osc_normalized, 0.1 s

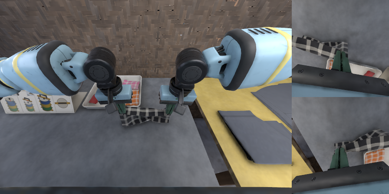R 439 -97 975, 6 7 -100, 0 100 7, 2. L 441 98 976, 6 -7 -100, 0 100 -7, 2. Base. Head 0 46. Camera 197 0 1305, 70 0 -72, 0 -100 0

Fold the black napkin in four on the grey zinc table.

[-0.041, 0.000, -0.042, 0.000, 0.013, 0.000, 0.90, -0.037, 0.000, -0.040, 0.000, 0.004, 0.000, 0.90, 0.000, 0.000, 0.000, 0.000, 0.000]
